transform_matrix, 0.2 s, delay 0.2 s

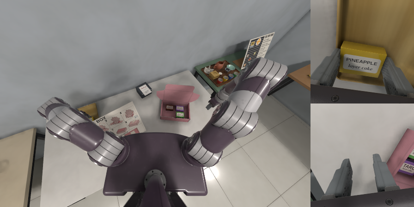R 380 -417 175, 5 1 -100, -42 91 -1, 38. L 316 555 29, 5 -13 -99, 91 42 -1, 72. Base. Head 0 60. Camera 8 0 865, 50 0 -87, 0 -100 0
right matrix: -0.904 -0.424 0.047 0.380 -0.424 0.906 0.015 -0.417 -0.049 -0.007 -0.999 0.175; gripper: 0.038
left matrix: -0.419 0.906 0.054 0.316 0.897 0.423 -0.132 0.555 -0.143 -0.006 -0.990 0.029; gripper: 0.072
base: 0.000 0.000 0.000
head: 0.000 1.046

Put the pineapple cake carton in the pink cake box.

left matrix: -0.419 0.906 0.060 0.317 0.897 0.423 -0.128 0.555 -0.142 0.000 -0.990 0.028; gripper: 0.066
